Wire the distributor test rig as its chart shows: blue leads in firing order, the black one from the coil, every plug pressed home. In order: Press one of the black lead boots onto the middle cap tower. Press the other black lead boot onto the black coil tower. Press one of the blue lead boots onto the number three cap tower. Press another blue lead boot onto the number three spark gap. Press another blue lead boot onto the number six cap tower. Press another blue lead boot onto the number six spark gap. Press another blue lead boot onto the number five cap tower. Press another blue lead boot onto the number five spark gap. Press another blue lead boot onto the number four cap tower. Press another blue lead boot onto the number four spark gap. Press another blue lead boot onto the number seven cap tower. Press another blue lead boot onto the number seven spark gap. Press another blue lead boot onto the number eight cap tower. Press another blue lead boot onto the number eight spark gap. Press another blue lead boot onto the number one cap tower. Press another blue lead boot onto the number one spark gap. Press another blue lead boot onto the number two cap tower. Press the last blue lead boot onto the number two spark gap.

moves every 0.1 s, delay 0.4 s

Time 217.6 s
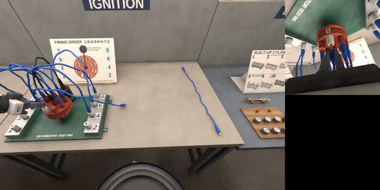C547 R384616345527573563408500539015e415608239 E498547

R501508501
R501509501
R501509501
R501511501
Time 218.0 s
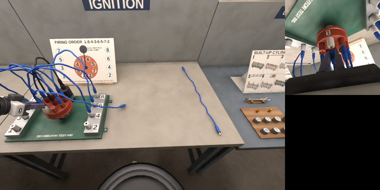C547 R384618345526573563408499539015e416609239 E498547

R501512501
R501514501
R501514501
hold
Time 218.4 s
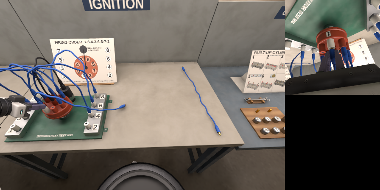C547 R384619346526572564408499539015e416610239 E498547

hold
hold
hold
hold
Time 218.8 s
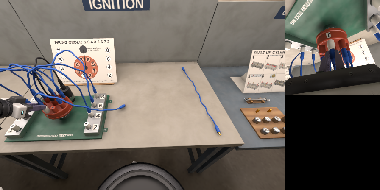C547 R384620346526572564408499539015e416612239 E498547

hold
hold
R501506500e499496499
R501501499497500500513
R501500499
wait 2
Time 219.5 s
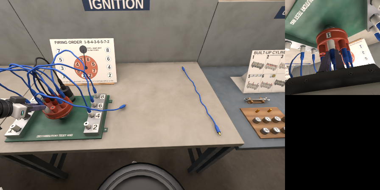C547 R384620346526572565408499539015e416612239 E498547

R499499499
R496495493
R494489485
R491482475499498500500
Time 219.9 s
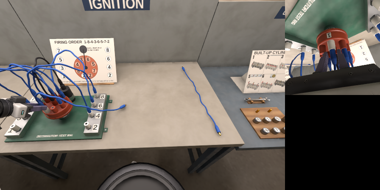C547 R384620345526573563408499539028e416610238 E498547

R492478470498494499500
R497478472495487498500e501489475
R503481477492481498500e501487475
R508484481490477497500e501487478
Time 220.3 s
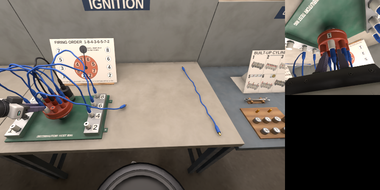C547 R383618342526573563408500539028e416609237 E498547

R510486483490476496500e501487482
R514489486490477495500e500486486
R518491489490479495500e499484490
R523492492489480494500
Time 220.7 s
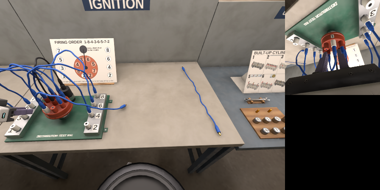C547 R381609331517577561403504523028e416605228 E498547

R527492494488480493500
R531494497488481493500
R534495499488482492500e494478507
R538495500488482491500e494466505
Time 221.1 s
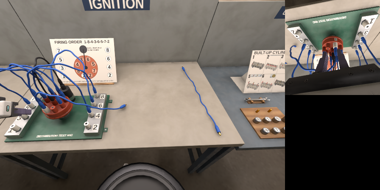C547 R387604325503585553401511488028e416599221 E498547

R541494501488482490500e494461509
R543496503488482489500
R543498506488482488500
R543500509489482487500e497466516
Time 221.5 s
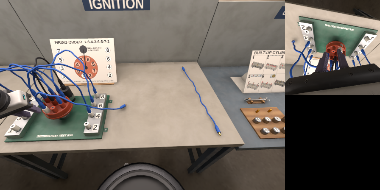C547 R400602323499593537410516459028e414591223 E498547

R542502511491481488500e498468515
R540504513492479489500e498481519
R538508517493477490500
R535511520494476490500
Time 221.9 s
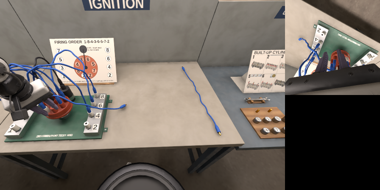C547 R417600324506598521427518435028e412578229 E498547

R533513522495475491500
R530516525495474492500
R528518527496473493500e499500524
R526521529496472493500e500499524
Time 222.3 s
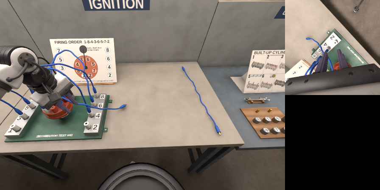C547 R434601329517598512453518414028e411569237 E498547

R524522530496472494500
R522524531497472494500
R521526532498471494500
R521529532498471494500
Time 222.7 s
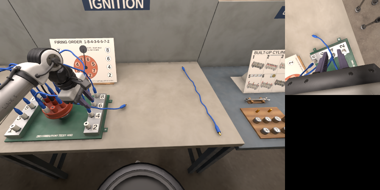C547 R448608339524596512490514402028e410569247 E498547

R521530532498472494500e503508526
R519530530499475494500e503508522
R515529525500479495500
R511527518500484497500
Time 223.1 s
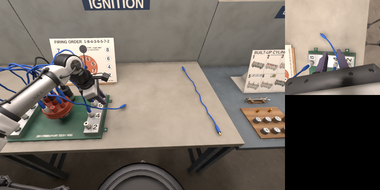C547 R458618352527595516532507405028e410571258 E498547

R508524513501490498500
R505517508501495499500
R502511504
R501505501500499500500
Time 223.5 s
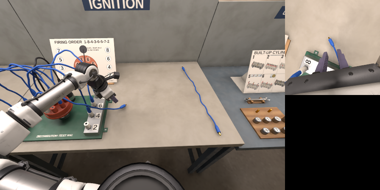C547 R466631364528593523563501423028e412575268 E498547

hold
hold
hold
hold
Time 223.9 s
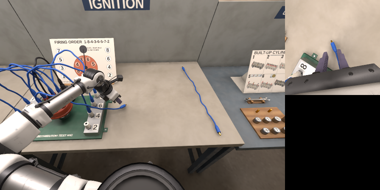C547 R468638368527593526571499429028e413579271 E498547

R499500500
R499500499
hold
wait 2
R503506503501500500500
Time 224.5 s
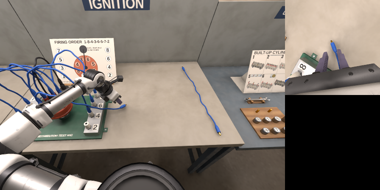C547 R468639368527593526571499430028e413579271 E498547

R506513507502501499500
R509521510502502498500
R510525511502502497500e504516510
R509524509
